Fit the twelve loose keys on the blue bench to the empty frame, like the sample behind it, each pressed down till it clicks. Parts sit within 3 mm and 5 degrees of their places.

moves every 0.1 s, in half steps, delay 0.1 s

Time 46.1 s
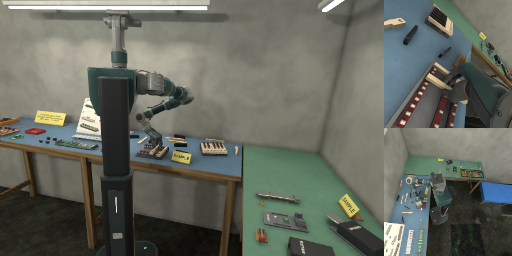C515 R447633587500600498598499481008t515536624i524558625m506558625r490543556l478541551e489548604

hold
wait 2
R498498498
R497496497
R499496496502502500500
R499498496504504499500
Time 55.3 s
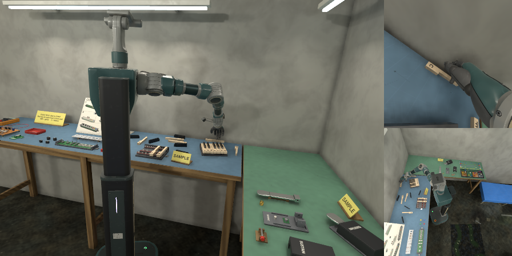C515 R550633651501600505519495598000t548588592i528618617m505553607r487565614l463572604e532535561

Rt494496502i501496502l507494473
R494496493t499498500m500500494l501500493
Rt500498500m500501496r500500498l500500496
R496508499502500502500l500500498
R496516501504500501500l500500498
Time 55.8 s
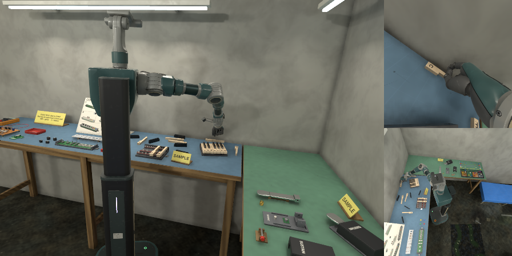C515 R550634651501600505520495598000t533579594i529610622m505540565r490537559l478537558e532535561

R496524501t499500500l500500498
R496522499
R493520497l500501499
R495514497l500501499
R493508495
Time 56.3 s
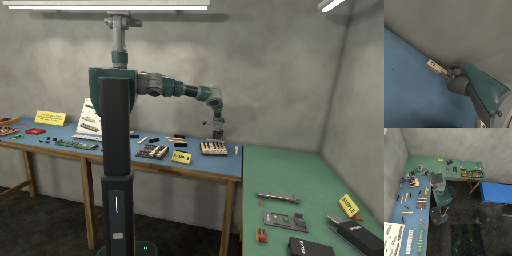C515 R550639652501600507520493598000t532578595i529610622m505540564r490537558l478537555e531540563

R492504493
R492504490
R491506486
R489506478500500498500
R487504470i500496502
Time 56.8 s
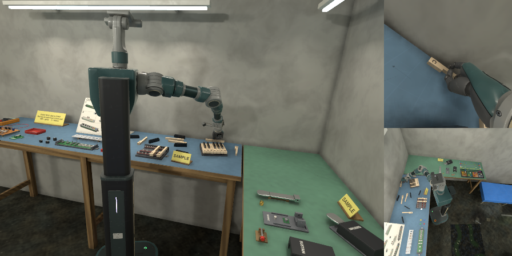C515 R550641651501600507520493598000t532578595i529612620m505540564r490537558l478538554e530541563

R487504468e503480497
R485504469e502474508
R485502469e499470515
R484502467i499491504e499470513
R486502464i499490504e501476504
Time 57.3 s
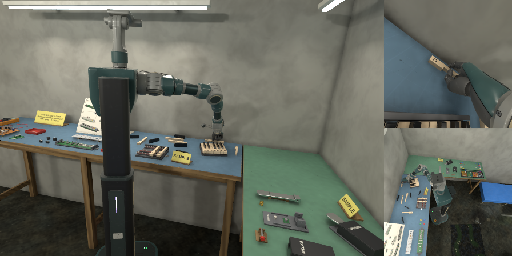C515 R549642646501600509520491598000t532578595i530617618m505540564r490537558l478538554e531535563

R489502468i499489504e502486500
R491500475496500501500i499488505e502494500
R493498485i499487505e500494500
R492496493i499486504e500500500
R494486501i498487504
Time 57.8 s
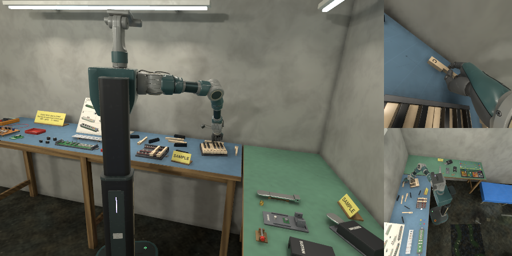C515 R548642641501600509520491598000t532578595i529613620m505540564r490537558l478538554e531531564

R496472511i499497501
R496458519i500506499
R497456523i501508498
R497460525i501506498
R498468521
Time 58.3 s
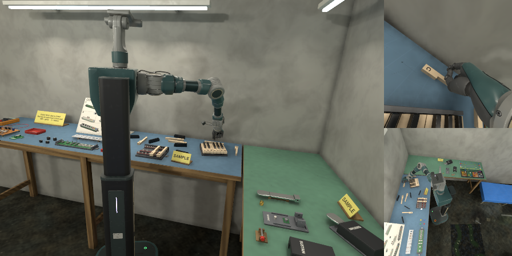C515 R549636645501600507520493598000t532578595i528607623m505540564r490537558l478538554e532528563

R497478513
R495484505
hold
hold
hold
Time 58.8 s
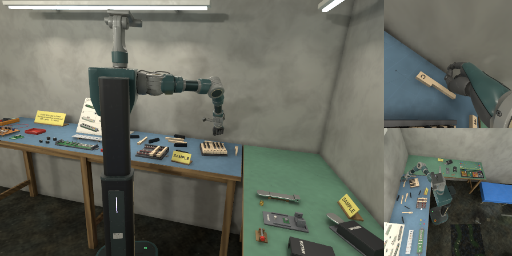C515 R550632649501600507520493598000t532578595i529610622m505540564r490537558l478538554e531528564

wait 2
Rt500495507m500499503
Rt498476522i498499501m500498519r500501501l500500501
Rt490439531i496497502m500523550r500501503l501500502
Rt488425523i495496502m501554556r500502506
Rt486437509i497497502m501565540r500502506l501501504
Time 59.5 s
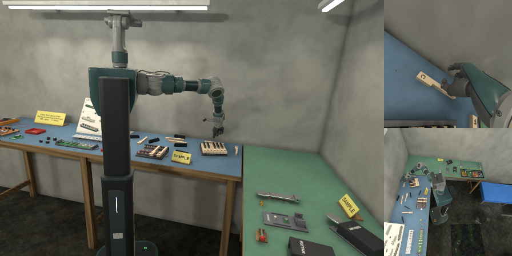C515 R550632649501600507520493598003t530556616i527609622m505539586r490538559l478538555e531528564

Rt490462497m501547512
Rt494482496m501522500
Rr500500501
Rm500503500
hold
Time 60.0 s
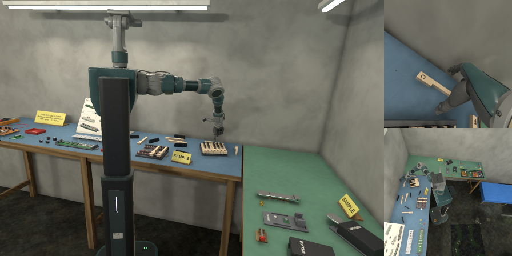C515 R550632649501600507520493598096t515489623i524606624m507606625r490540566l479539559e531528564

hold
Re504514489
hold
Rl500500501e505518485
Re505518485
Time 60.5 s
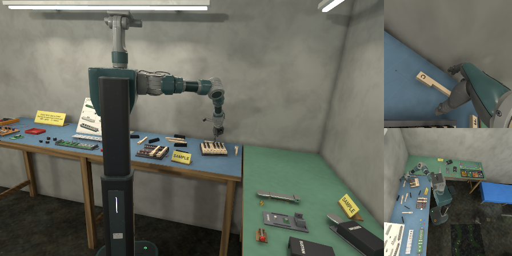C515 R550632649501600507520493598096t515488623i524606624m506606625r490540566l479539559e532529562

R493496495e504520483
Re503518485
hold
Re501514494
Re501518487
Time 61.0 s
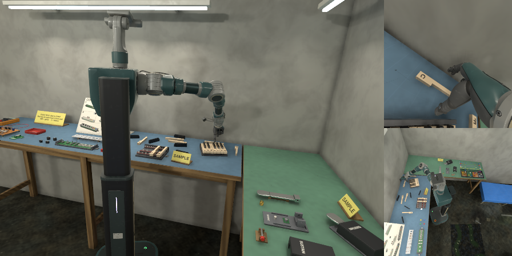C515 R550632649501600507520493598096t515488623i524606624m506606625r490540566l479539560e533532559

hold
Re501514494
Re500514492
hold
Re500516492
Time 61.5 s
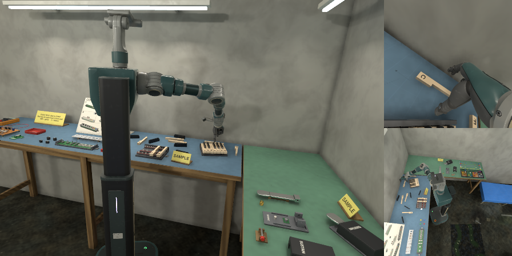C515 R550632649501600507520493598096t515488623i524606624m506606625r490540566l479539560e534536556

hold
R493498495e500520490
Re499522488
hold
Re498522492
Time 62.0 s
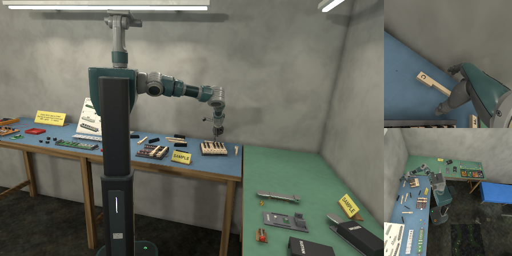C515 R550632649501600507520493598096t515488623i524606624m506606625r490540566l479539560e534539553

R494496499e498524490
Re497528488
Re497528486
R493498497e495532487
Re493536487
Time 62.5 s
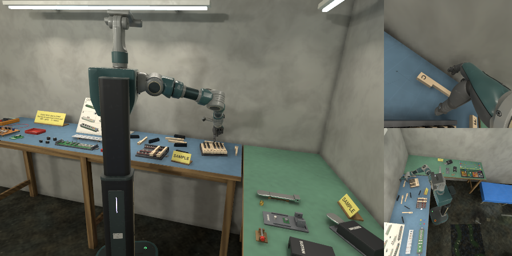C515 R549631649501600507520493598096t515488623i524606624m506606625r490540566l479539560e534544550

Re491542486
Re491542488
hold
hold
hold
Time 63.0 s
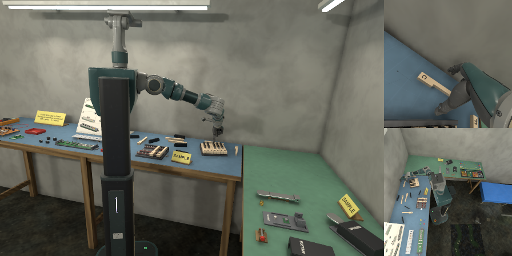C515 R549632649501600507520493598096t515488623i524606624m506606625r490540566l479539560e532551547

Rt500506501i500498501m500498500
Rt500512501i500492501m500492500
Rt500516501i500489501m500488500
Rt500513500i500488500m500488500
Rt500512500i500489500m500488500
Rt500513500i500488500m500488500
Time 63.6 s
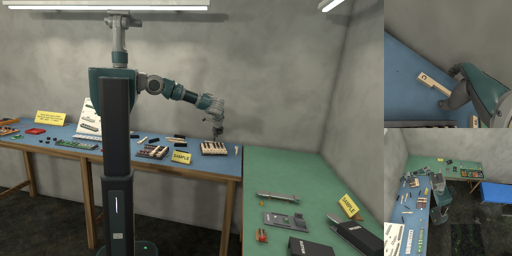C515 R549631649501600507520493598073t515505624i524593625m506593625r490540566l479539560e532551547

Rt500516500i500488500m500488500
Rt500514500i500488500m500488500
Rt500510500i500488500m500488500
Rt500508500i500488500m500488500
Rt500502500i500489500m500488500
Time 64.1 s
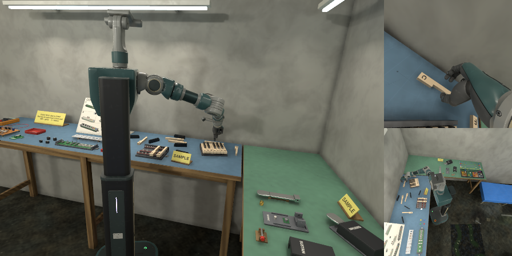C515 R549631649501600507520493598035t515524624i524574626m506575625r490540566l479539560e532551547

Rt500502500i500494500m500495500
Ri500498499m500499499
Rt501513497i499495498m500495498r500501498l500501498
Rt500502500i500499500m500498500r499500500l500501500
Rt500507498i499496500m500496499r500500499l500500499
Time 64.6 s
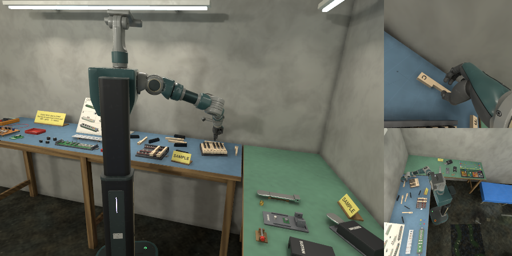C515 R549631649501600507520493598022t515529624i524565625m506567625r490540566l479539560e532551547

Rt499495501i500502501m500501501r500500501l500500501
R497494497
R497492497
R497490497
R495488497
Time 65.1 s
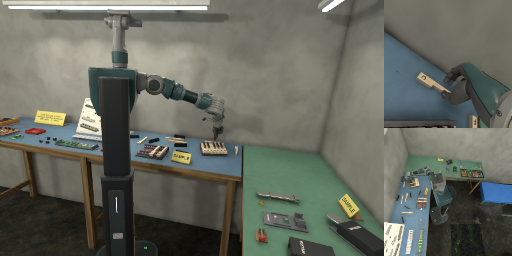C515 R549631649501600507520493598021t515529624i523565625m506565625r490540566l478539560e532551547

R496486499
R498486498
R500488498498500500500
R502490500496502501500
R502496502494504501500
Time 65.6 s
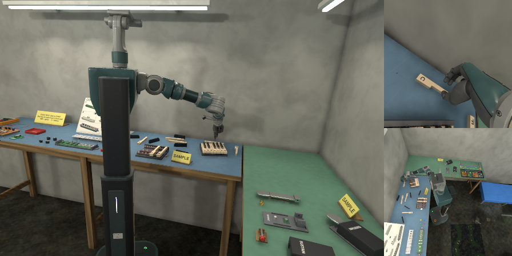C515 R550628649501600506520494598021t515529624i523565625m506565625r490540566l478539560e533549547

R500502502494504501500
R500506502494502499500
R502508502494502499500
R502510500
R500510500498502500500
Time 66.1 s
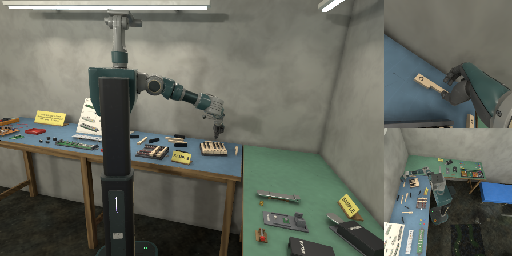C515 R551629650501600501522498597021t515529624i523565625m506565625r490540566l478539560e532552549

R498510498
R498510498
R499510496
R497508497
R498504498
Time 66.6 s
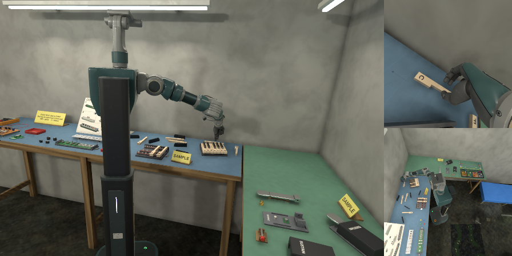C515 R551633650500600500523500597021t515529624i523565625m506565625r490540566l478539560e530555550

R498504498
R497502497
R497500497
R497498497
hold
hold
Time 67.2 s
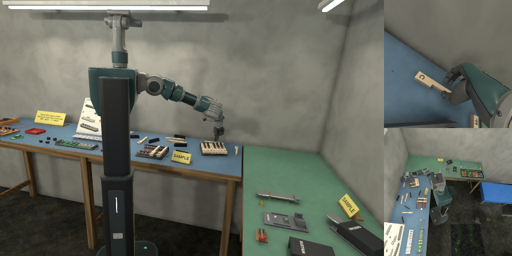C515 R551634650500600501523499597021t515529624i523565625m506565625r490540566l478539560e530556551

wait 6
R497496497
hold
hold
hold
R500506498498502500500
R502514500
R500522500
R500524498500502500500t500503500i500498500m500497500
R498520498t500505500i500496500m500495500
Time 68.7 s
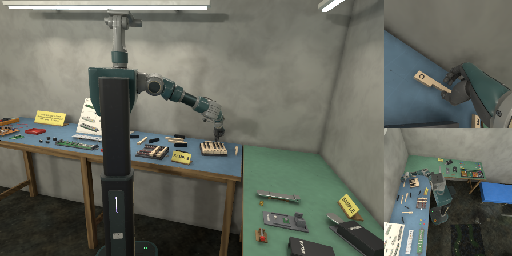C515 R552636651500600500524500597021t515529624i523565625m506565625r490540566l478539560e528558552

R498514498i500495500
R498508498t500504500i500495500m500495500
Rt500503500i500495500m500495500
R497500497t500499500i500495500m500498500
Rt500501500i500499500
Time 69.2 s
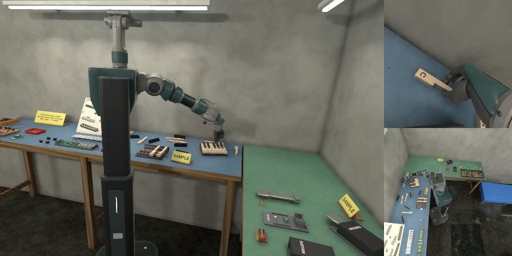C515 R552640651500600500525500597011t515533624i523559625m506559626r490540566l478539560e527561553

Rt501506498i500498499m500497498l501500499
Rt501512497i499497498m500495498r500500497l501500497
Rt501514496i499495498m500494497
Rr500500497
Ri499494498m499493497r500500497l501500498
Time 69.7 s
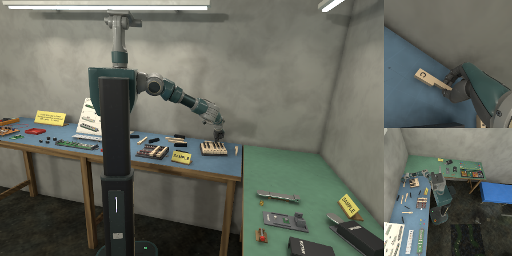C515 R552641651500600500525500597009t515535624i523558625m507558625r490540563l479539557e527561553

Rl501500498
Rr500500497l500500498
R497492497r500500497l500500498
R497482497
R489460496500496500500r500501497l500501498
R474434493500492500500
